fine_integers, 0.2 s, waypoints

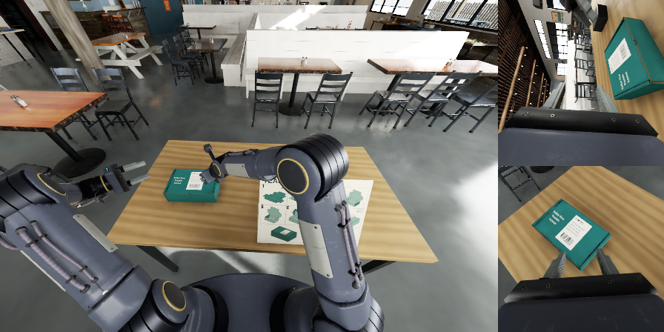R 531 177 191, 46 45 -77, 70 -71 0, 60. L 518 436 236, 63 -76 -14, -9 10 -99, 60. Base. Head 0 46. Camera 54 3 744, 69 0 -72, 0 -100 0
53136,17674,19075,-25255,-10319,-9167,5995,51837,43593,23568,-7136,19614,-17062,5963,0,0,0,17,8012

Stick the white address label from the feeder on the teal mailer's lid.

done
